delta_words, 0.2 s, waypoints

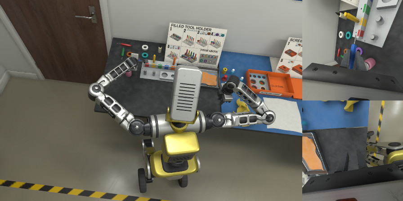R 510 1205 700, 0 100 0, 7 0 -100, 25. L -23 1233 1020, 19 71 68, -10 70 -71, 17. Base. Camera 1387, 5 87 49, 100 -6 0

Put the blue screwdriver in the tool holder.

R right 0 L right 42 up 5 near 1 tipaway 4 cw 12 tipleft 12 close 17 B500500500
